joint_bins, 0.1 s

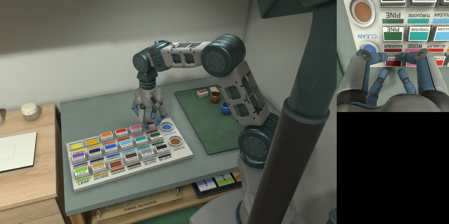R joints 25 -56 28 89 0 63 -12, 574 153 58, 0 0 -100, 73 68 0, 41, tips 0 -29 157, 30 0 157, 0 31 157, -30 0 158. Torso joints 529. Base. Camera -250 427 774, 72 -31 -62, -39 -92 0

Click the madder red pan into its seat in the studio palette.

128 128 128 128 128 128 128 40 128 128 128 128 128 128 128 128 128 128 128 128 128 128 128 128
